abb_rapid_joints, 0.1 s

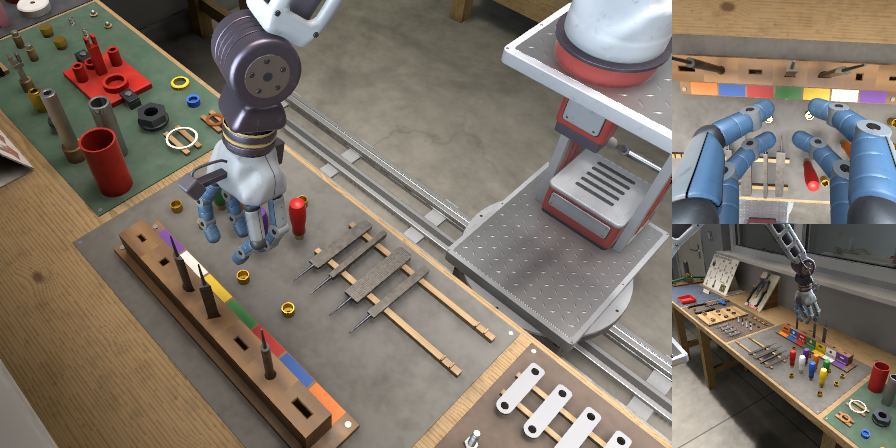R joints 13 45 95 9 28 65, 853 -129 179, 24 2 -97, 7 -100 -1, 32, tips 18 -16 147, 18 31 147, -18 16 147, -18 -17 147. Torso joints 532. Camera 1086 286 786, -44 -45 -78, -72 69 0
MoveAbsJ [13.0,44.6,95.0,9.5,27.6,65.0], vmax, fine, tool0;
g_MoveTo 31.5;
Set_thumb [18.5,-16.4,146.6];
Set_index [18.4,31.2,146.9];
Set_middle [-18.4,15.8,146.8];
Set_ring [-18.4,-16.7,146.8];
Set_torso [531.9];

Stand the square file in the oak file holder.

MoveAbsJ [14.5,44.3,97.7,21.6,26.8,37.0], vmax, fine, tool0;
g_MoveTo 20.5;
Set_thumb [18.5,-16.8,146.1];
Set_index [18.4,19.2,146.9];
Set_middle [-18.4,16.3,146.5];
Set_ring [-18.4,-16.4,146.2];
